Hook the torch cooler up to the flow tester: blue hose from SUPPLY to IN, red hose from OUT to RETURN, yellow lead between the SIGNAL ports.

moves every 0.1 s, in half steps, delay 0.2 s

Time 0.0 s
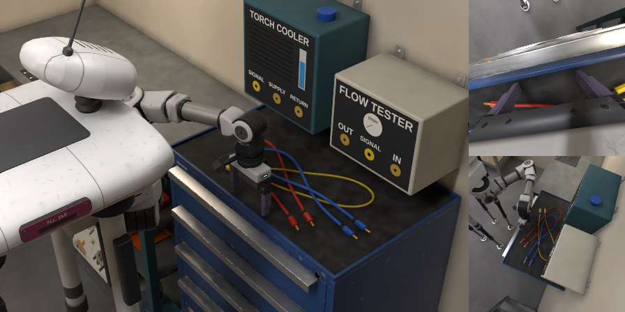C536 R506793605500600500438500578110e429748650

hold
R500494500
R500480500e500480500
R500464500e500462500
R500452500e500452500
R500454500e500454500
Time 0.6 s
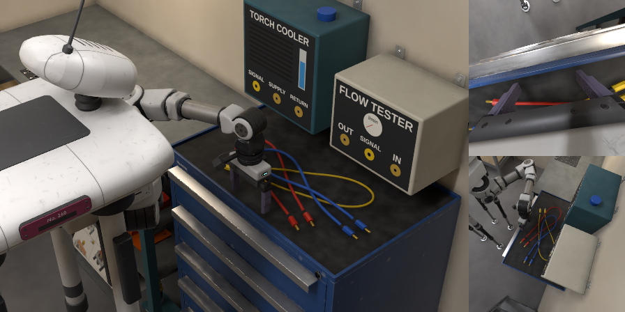C536 R506789605500600500437500578110e429744650

R500462500e500460500
R500478500e500474500
hold
hold
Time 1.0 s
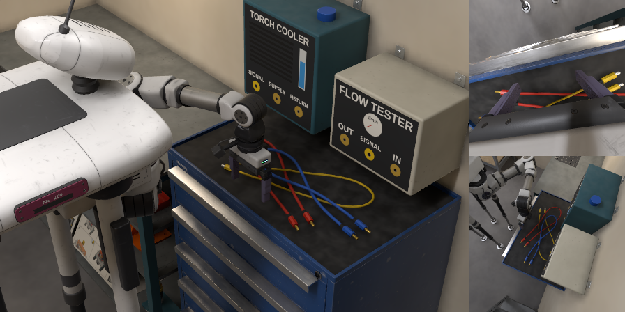C536 R506781605500600500437500578110e429736650

hold
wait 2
B500499500
B499495500
B499489500
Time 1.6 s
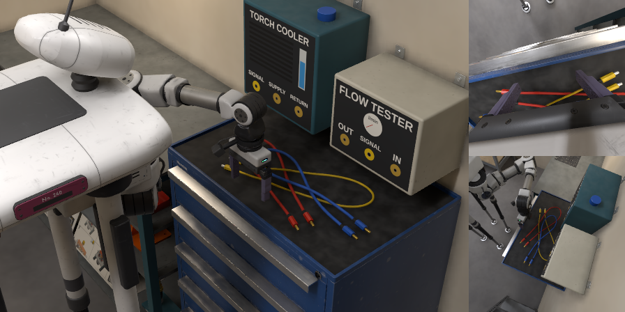C536 R506781605500600500437500578110e429736650

B498483500
B497478500
B496474500
B496470500
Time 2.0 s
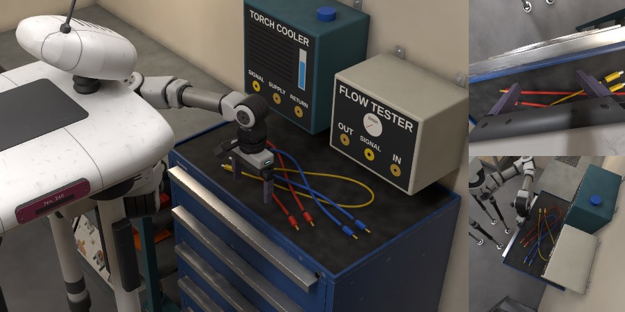C536 R509781601500600500437500578110e432736645

B496466499
B495463499
B495460500
B495458500
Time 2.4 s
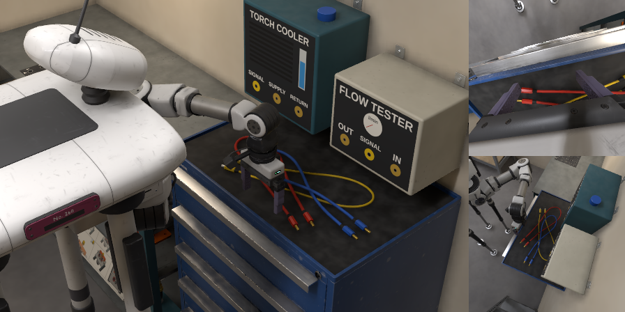C536 R516781589500600500438500578110e440736633

B495456500
B494455499
B494455500
B494456500
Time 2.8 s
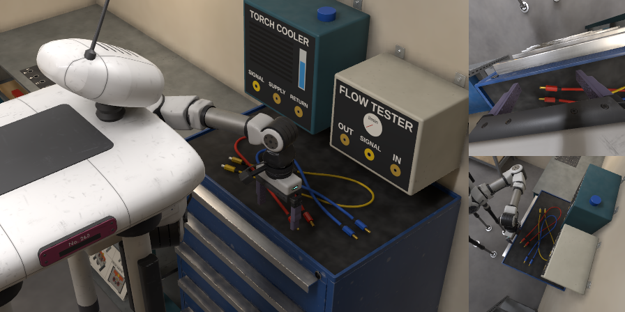C536 R525781574500600500438500578110e449736617

B495458500
B495460499
B495462499
B495465500
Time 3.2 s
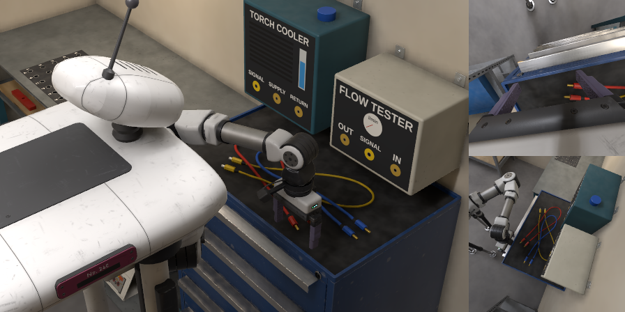C536 R534781558500600500438500578110e459736602

B496469500
B497473500
B497478500
B498483500
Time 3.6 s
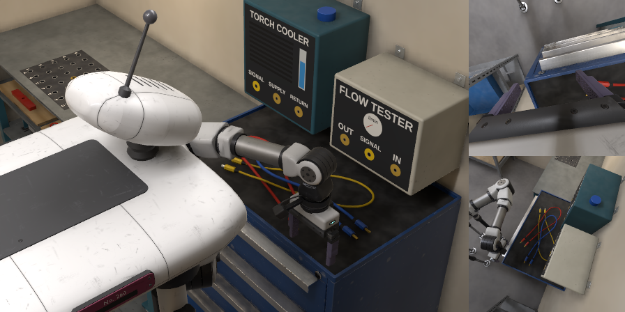C536 R542781546500600500438500578110e466736590

B498488500
B499493500
hold
hold
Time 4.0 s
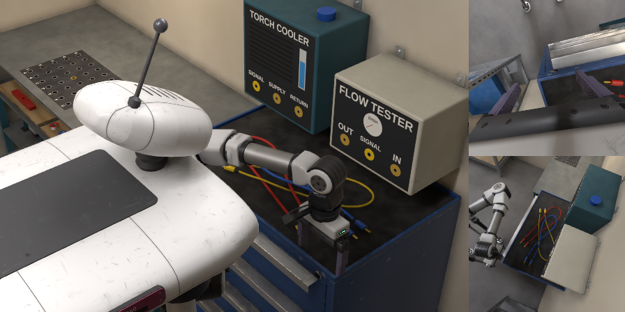C536 R545781540500600500438500578110e468736585

hold
R502498504498496502460
R505496509495488506460
R510494519491478509460
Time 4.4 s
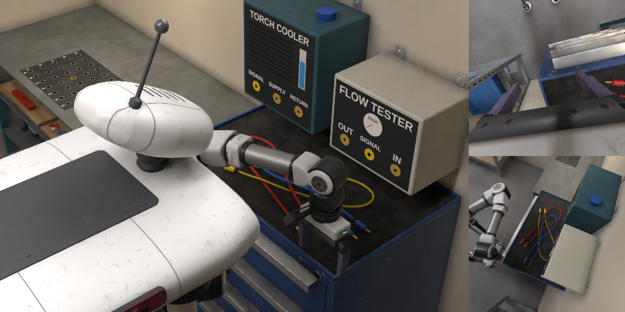C536 R545781540500600500438500578110e468736585

R513492526487468513500
R515490532482460514460e504482496
R516488536480456516460e499466494
R518488538478454514462e497470494
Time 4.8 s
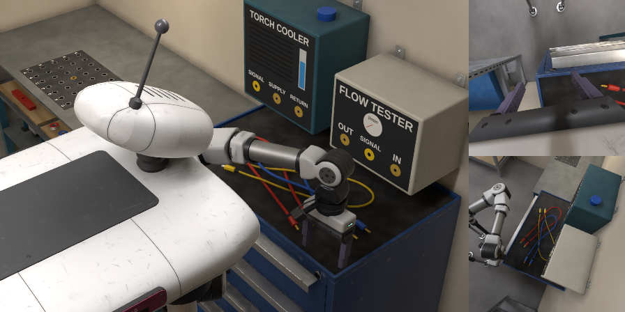C536 R547780544494599492424501566077e470735585

R520486538479454512500
R520486538477456510500
R518488536475456509500
R518488536475454507500
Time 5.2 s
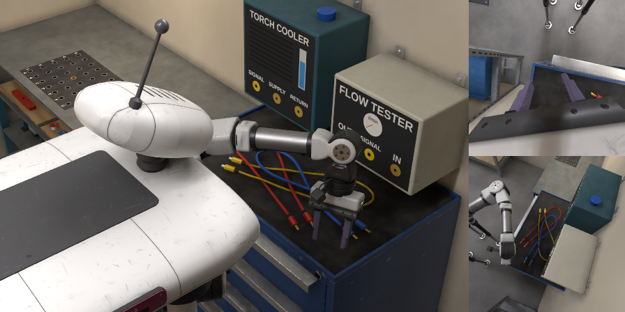C536 R551777552489596474407500537042e469732585

R518488536475454503500
R518488536474454501500
R518488538474456499500
R522492543474456497500
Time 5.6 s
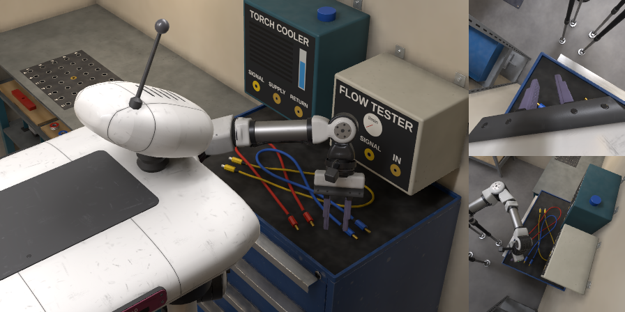C536 R555774560497589454400500505032e466736585

R525496549474454495500
R533508564475454493500
R540518577477456491500
R542526579481462490500
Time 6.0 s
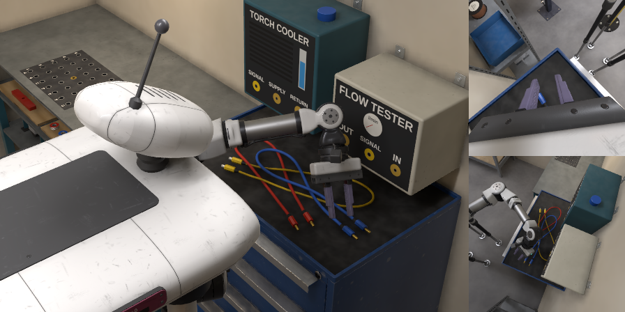C536 R560773569517578440404500473032e462743585

R538524573485468490500
R527518551489478493500
R517512530494486495500
R509506513498494498500
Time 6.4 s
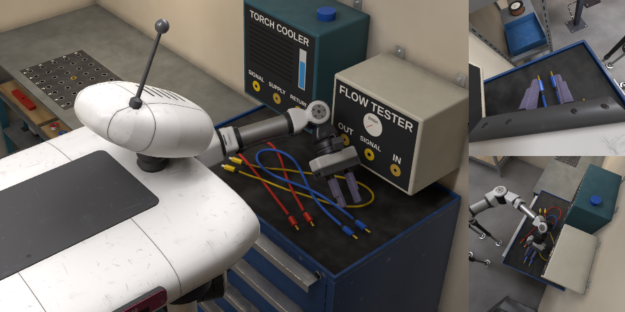C536 R568778585537568437414500449032e464751586

R505502507
R502500504500498500500
hold
R500500500
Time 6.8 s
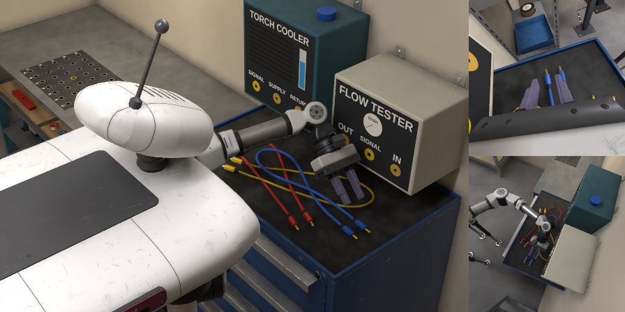C536 R569779587541566437416500445032e464752586

hold
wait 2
R502510496
R505522492
R511540487
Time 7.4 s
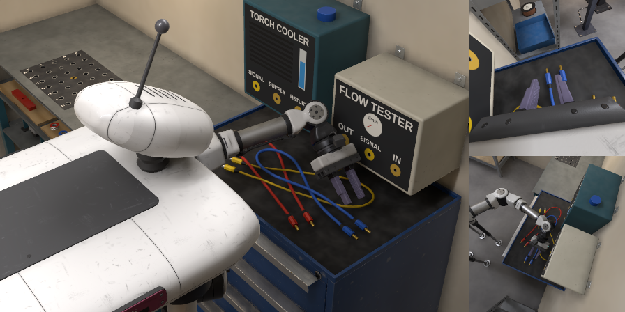C536 R569779588541567438417500445032e464752586

R516552482
R516552478
R512542481
R510530485
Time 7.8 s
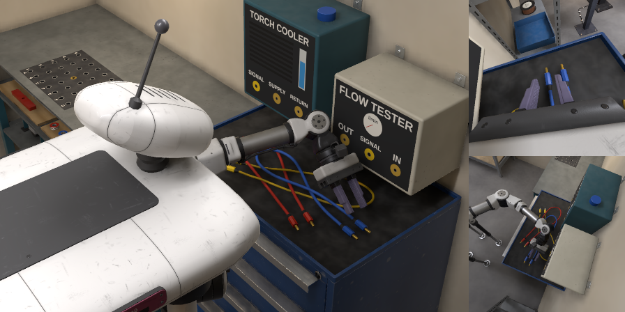C536 R572788584541567438417500445032e465757585

R509524489
R505514492
hold
hold
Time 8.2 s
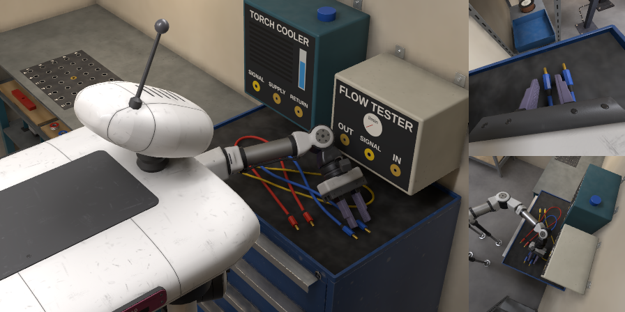C536 R574795582541567438417500445032e465760585

R500500498500500500468
hold
hold
hold
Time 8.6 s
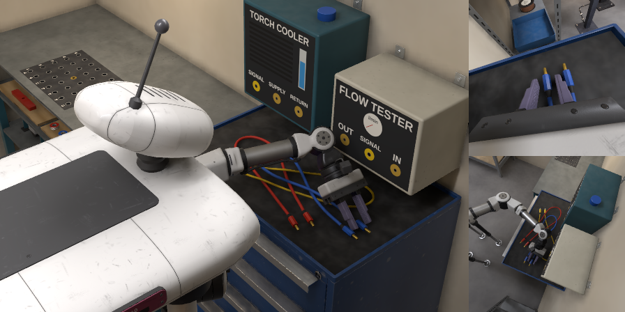C536 R574795581541567438417500445032e465760585

hold
hold
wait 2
Re502516498
Re503538494
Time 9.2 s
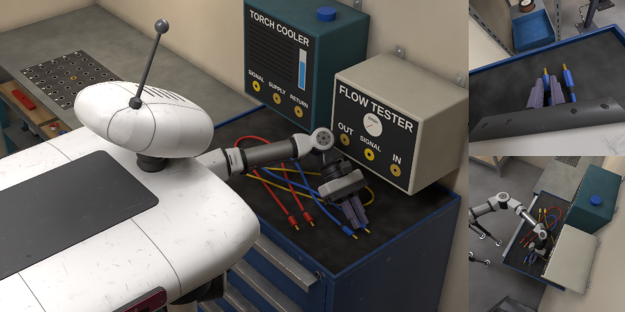C536 R574795581541567438417500445014e465760585

Re511550493
Re513552491
R500500502e513552489
R500490500500496500500e505534492
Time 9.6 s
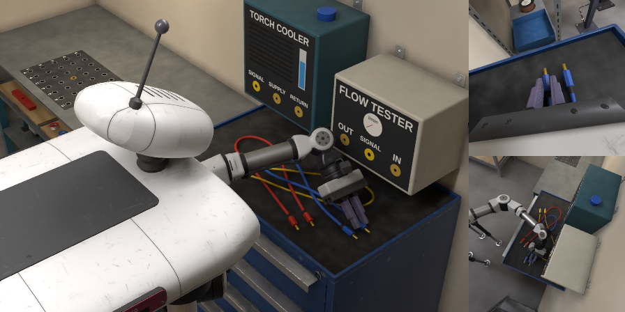C536 R574795581541567438417500445014e467769584

R502478498500490500500
R502452496500482500500
R502426496500472500500
R503408494500462500500
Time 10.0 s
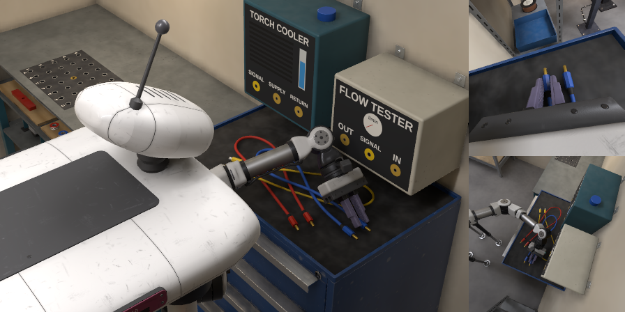C536 R574792581544567440419500441014e466772583

R505404492500456500500
R505422494498452500500
R504448498498448498500
R504472500498446498500
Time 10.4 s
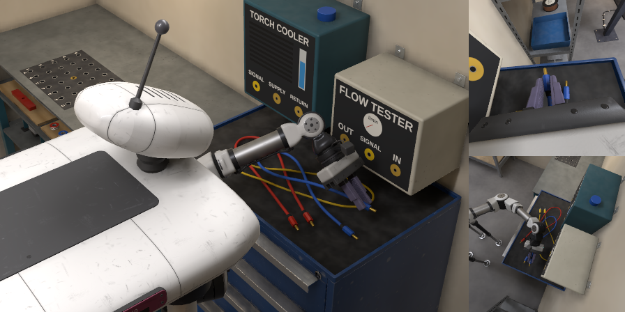C536 R575773580559567455439500421014e457763583

R504484500500446500500
R504490502500446502500
R504490502500446500500
R504492502498446500500e481446494
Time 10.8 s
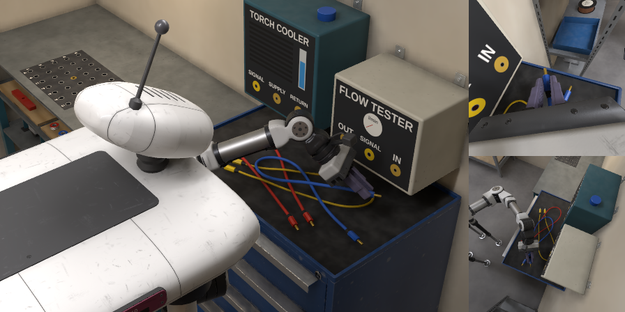C536 R576767580572566480473500404014e448755581

R504490502498446500500e492442495
R504492504500446502500e506444501
R504492504500446502500e516446504
R504490504500444500500
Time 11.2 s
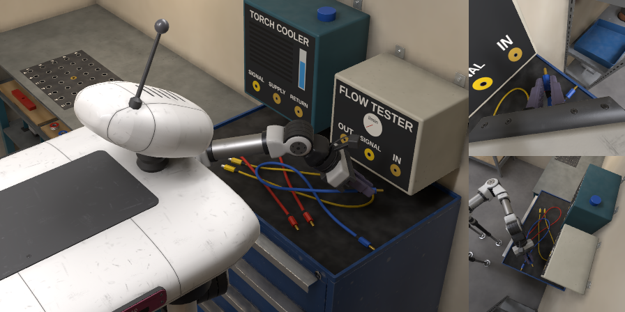C536 R577765581574566509512500401014e445744580

R504492502500444500500
R511490509500450500500
R518490516498456500500
R522494518498470500500
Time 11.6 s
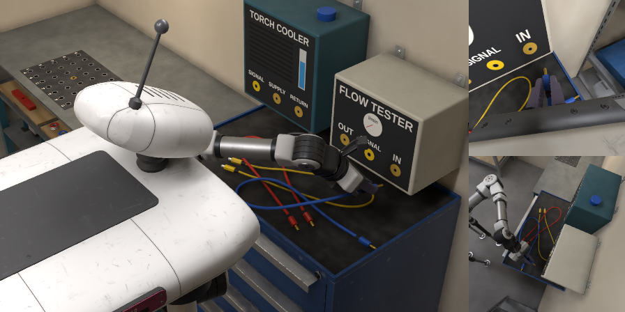C536 R578763582566566536548500413014e454733582

R520498516
R515500514
R509500507
R504500502500498500500
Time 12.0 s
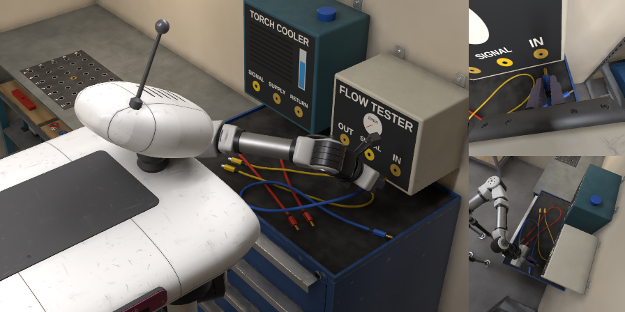C536 R582762585559566547563499422014e461730583

hold
hold
hold
hold
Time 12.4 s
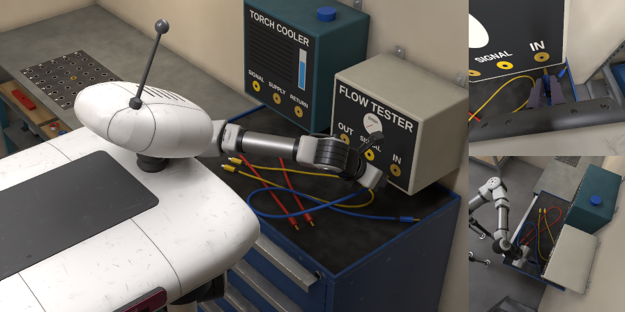C536 R583762586558566547563499423014e462730583

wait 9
R507496507
R512492515
R518492518500498500500
R518494516
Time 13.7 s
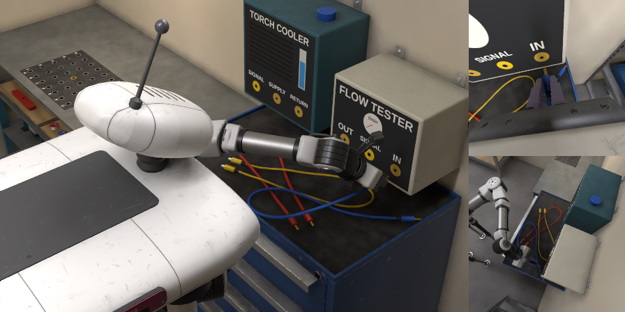C536 R584761587558566547563499422014e463730584

R515496514
R513498511
R511500509
R509500507
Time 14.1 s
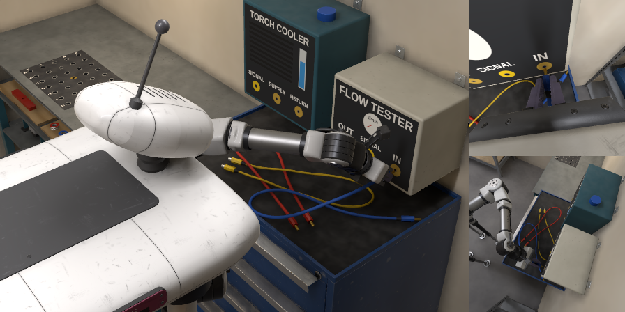C536 R587760590558566547564499423014e466730584

hold
hold
hold
R509498509
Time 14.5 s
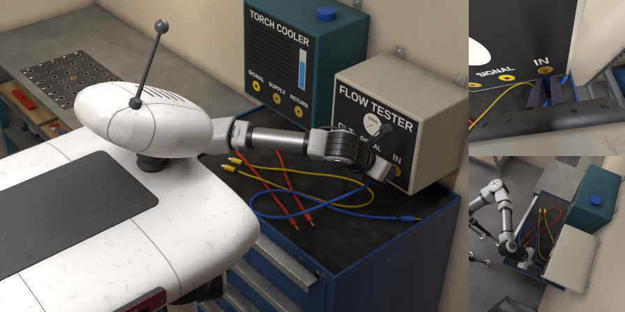C536 R588760591558567547564500423014e467730584

R519498514
R524500519
R524500519
R524500521
hold
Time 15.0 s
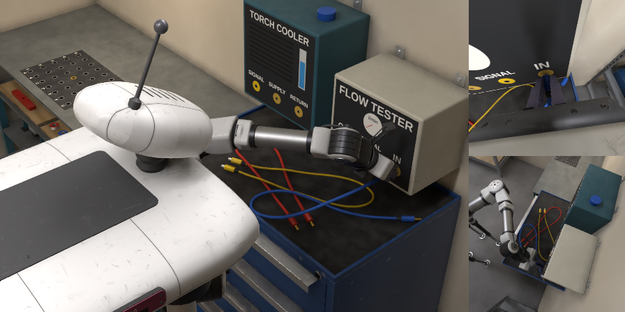C536 R590760593557567547564500423014e470730584

R513498511
R507498507
R502498502
R498498498
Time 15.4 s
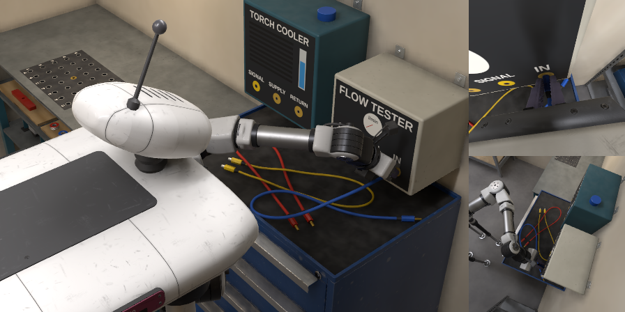C536 R591760593557568547564500423014e470730584

R496498498
hold
hold
R498498500
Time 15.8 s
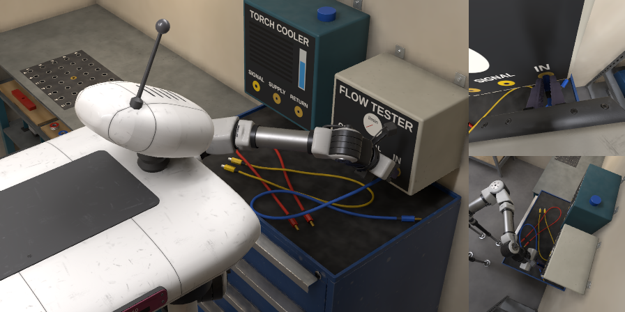C536 R591761593558566547564500423014e469731584

hold
hold
R498498498
R500500500
hold
hold
hold
R498500500500500500518
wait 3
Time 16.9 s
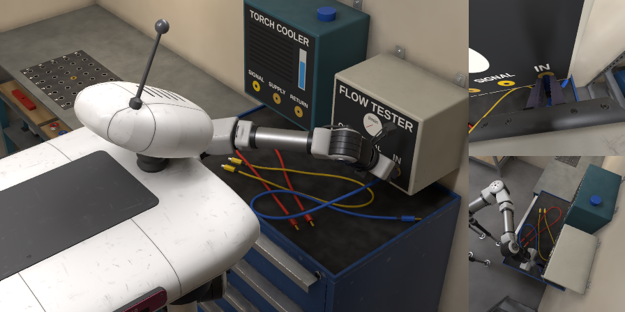C536 R591761593558566547563499423014e469731584

hold
hold
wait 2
R493490493
R482480484
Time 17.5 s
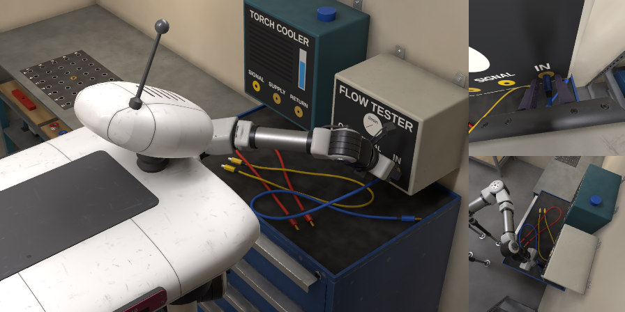C536 R591761593558566547564499423032e469731584

R465466474502508500500
R453460471502518500500
R460472484500532500500
R470490501500546500500
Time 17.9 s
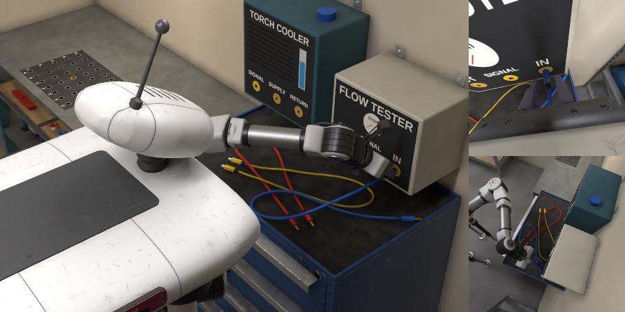C536 R584754588561566545559500419032e461729583

R479502512500552500500
R479502512500554498500
R479500510500554498500
R479500512500554498500
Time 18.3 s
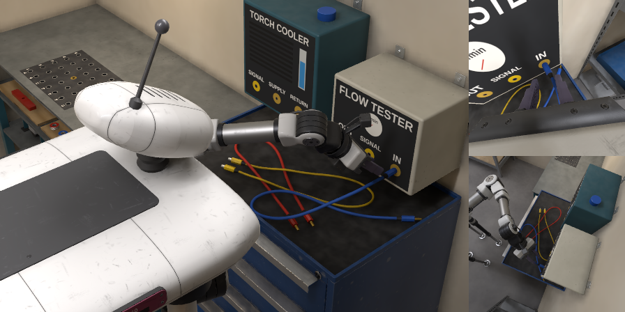C536 R579753589572566521528500404032e449738581

R481504512500554498500
R481516512500552498500
R485550508500540498500
R491586505500524498500
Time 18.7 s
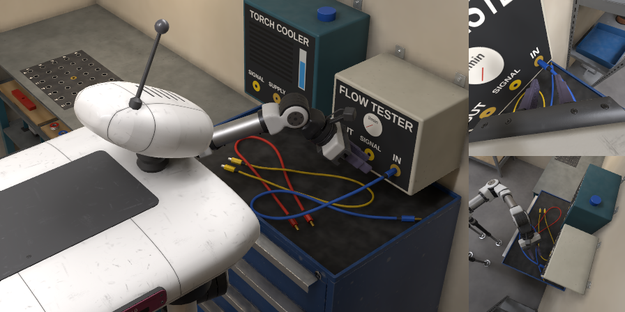C536 R574755592576565493490500400032e447751581

R496606502500510500500
R500608502
R504600500
R508586499
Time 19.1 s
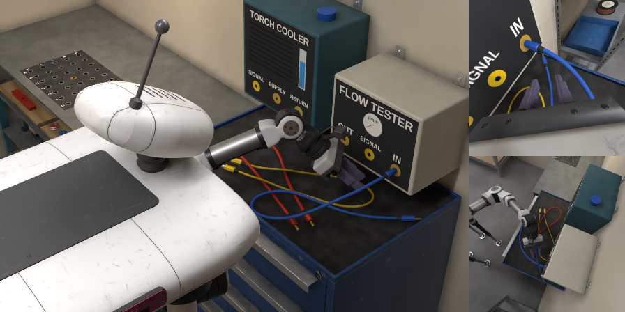C536 R573775592575564484479500402032e446765579

R512556497
R516528498
R514508498
R508502499
